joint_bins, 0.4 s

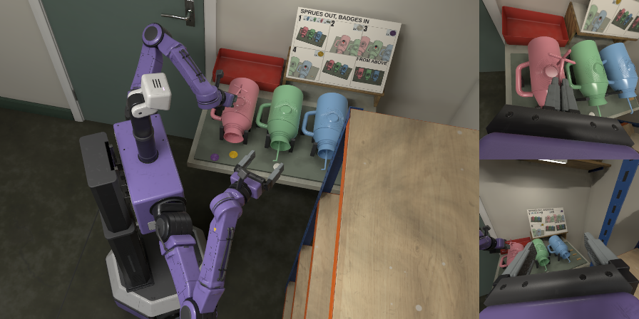R joints 150 97 87 139 90 56 -3, 381 -215 481, 80 59 -7, 59 -78 20, 94. L joints 140 56 68 139 36 125 77, 427 234 249, 60 40 -69, 67 -72 16, 6. Torso joints 639. Base. Camera -5 -954 1777, 20 50 -84, 95 -32 4

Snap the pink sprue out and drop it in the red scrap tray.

128 128 128 128 128 128 128 255 128 189 103 112 112 81 67 0 128 128 128 128
